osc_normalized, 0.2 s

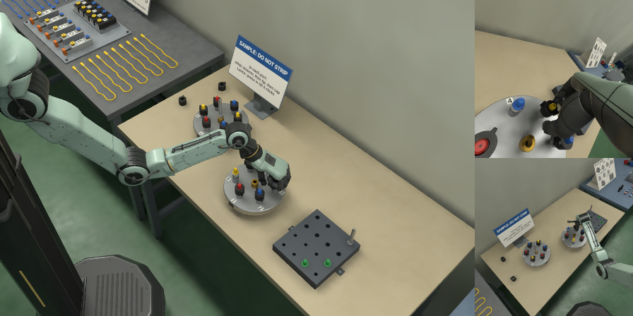R 756 16 978, 0 0 -100, 93 -37 0, 27, tips 20 24 149, 19 88 150, 8 52 88, -13 48 79. Base. Camera 502 -1016 2328, 8 65 -75, 99 -13 0

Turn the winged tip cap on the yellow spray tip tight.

[-0.133, -0.020, 0.005, 0.003, 0.003, -0.102, 0.53, 0.000, 0.000, 0.000, 0.000, 0.000, 0.000, 0.000, 0.000, 0.000, 0.000, 0.000, 0.006, 0.000, 0.000, 0.000]
